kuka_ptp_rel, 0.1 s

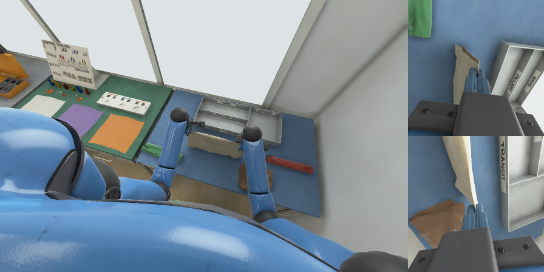R joints -22 8 103 -7 -96 -70, 516 -67 169, 30 0 -95, 95 0 30, 3. L joints 3 4 108 1 -95 87, 519 236 169, 30 0 -95, 95 0 30, 3. Torso joints 808. Base. Camera 94 20 898, 49 15 -86, 29 -96 0

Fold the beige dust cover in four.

R: PTP_REL {A1 0.14, A2 0.39, A3 -0.47, A4 -0.49, A5 1.35, A6 -0.17}
R: GRIP(1.2)
L: PTP_REL {A1 0.05, A2 0.45, A3 -0.44, A4 0.18, A5 1.34, A6 0.02}
L: GRIP(0.1)
